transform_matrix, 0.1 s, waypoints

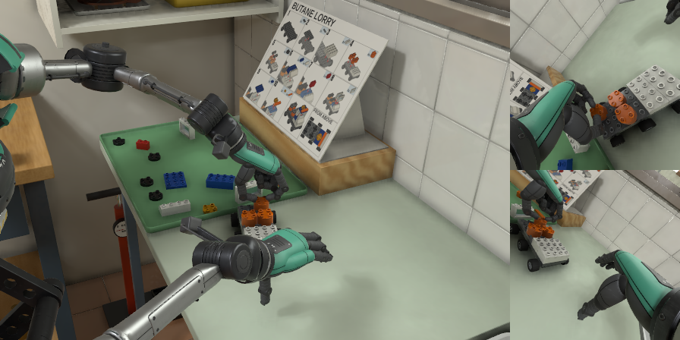R 567 -95 65, 26 29 -92, 77 52 38, 96, tips 15 -12 123, 21 106 124, 4 106 125, -13 107 122, -28 104 102. L 562 146 54, 0 0 -100, -100 4 0, 8, tips 18 -30 107, 18 -61 108, 6 -44 65, -10 -42 58, -22 -41 53. Base. Camera 391 -802 674, 14 86 -49, 99 -16 1
right matrix: -0.584 0.768 0.262 0.567 0.807 0.516 0.286 -0.095 0.084 0.379 -0.922 0.065; gripper: 0.096; thumb: 0.015 -0.012 0.123; index: 0.021 0.106 0.124; middle: 0.004 0.106 0.125; ring: -0.013 0.107 0.122; little: -0.028 0.104 0.102
left matrix: -0.044 -0.999 0.003 0.562 -0.999 0.044 0.004 0.146 -0.004 -0.003 -1.000 0.054; gripper: 0.008; thumb: 0.018 -0.030 0.107; index: 0.018 -0.061 0.108; middle: 0.006 -0.044 0.065; ring: -0.010 -0.042 0.058; little: -0.022 -0.041 0.053
base: 0.000 0.000 0.000

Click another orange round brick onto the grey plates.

left matrix: -0.043 -0.999 -0.004 0.562 -0.999 0.043 0.006 0.147 -0.006 0.004 -1.000 0.053; gripper: 0.004; thumb: 0.017 -0.031 0.106; index: 0.019 -0.057 0.106; middle: 0.006 -0.044 0.066; ring: -0.010 -0.043 0.057; little: -0.022 -0.041 0.052
